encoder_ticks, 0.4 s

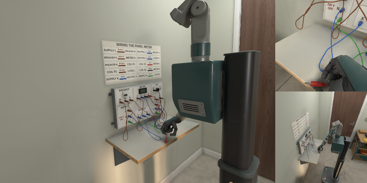R joints 43 77 -93 135 -163 27 -95, 307 -102 40, -17 47 -87, 96 27 -5, 11, tips 18 28 106, 18 66 108, 6 44 74, -10 40 66, -21 39 59. Torso joints 720. Base. Camera -235 580 474, 76 -63 -15, -64 -76 -6
2539,2926,993,3589,190,2353,967,11,18,28,106,18,66,108,6,44,74,-10,40,66,-21,39,59,720,0,0,2048

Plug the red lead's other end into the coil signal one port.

2359,2927,1156,3562,186,2293,908,11,17,28,106,17,66,107,6,44,74,-10,40,66,-21,39,59,721,0,0,2048
